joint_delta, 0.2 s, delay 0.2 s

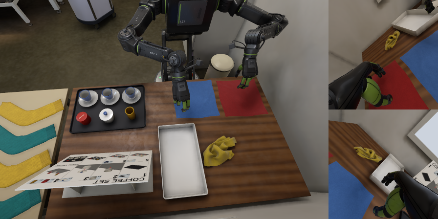R joints 87 30 -79 83 60 -72 46, 622 -114 136, 0 0 -100, 99 14 0, 68, tips 15 5 124, 23 88 125, 6 89 125, -10 40 66, -21 39 59. L joints 78 53 -68 112 58 -83 54, 516 218 135, -1 0 -100, -100 2 1, 59, tips 15 -10 125, 23 -84 126, 6 -84 125, -10 -40 66, -21 -39 59. Torso joints 319. Base. Camera 987 -245 802, -44 5 -90, 9 100 1

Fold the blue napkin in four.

R481501496496485517502490t500507500i500495500m500497500r500500500l500500500 L490381477371455541465488t500493500i500507500m500507500r500500501l501500500 B500500500
